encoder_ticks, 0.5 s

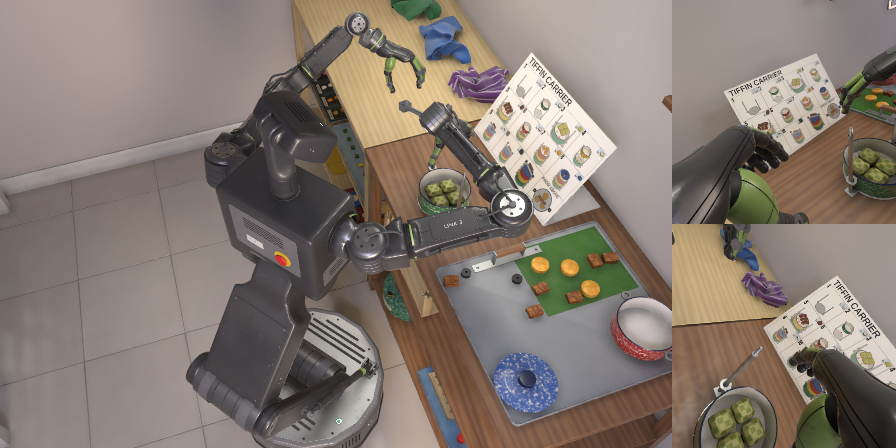R joints 105 48 -86 116 71 -86 70, 483 -168 1037, -1 0 -100, 100 -3 -1, 96, tips 15 -25 115, 21 117 117, 4 117 119, -13 118 115, -28 114 95. L joints 81 16 -41 53 92 -83 -16, 606 40 1068, -23 -39 -89, -60 78 -19, 60, tips 15 -9 125, 21 -85 125, 4 -84 125, -12 -85 122, -27 -87 109. Torso joints 369. Base. Camera -630 -669 2286, 47 38 -80, 59 -81 -4
3239,2597,1066,3373,2855,1067,2843,96,15,-25,115,21,117,117,4,117,119,-13,118,115,-28,114,95,2965,2228,1577,2646,3098,1109,1871,60,15,-9,125,21,-85,125,4,-84,125,-12,-85,122,-27,-87,109,369,0,0,2048

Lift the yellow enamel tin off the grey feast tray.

3149,2570,979,3399,2708,1063,3038,91,15,-7,124,21,97,126,4,97,126,-13,99,122,-27,97,106,2967,2227,1577,2643,3099,1107,1871,60,15,-9,124,21,-85,125,4,-85,125,-12,-86,122,-27,-86,109,367,0,0,2048
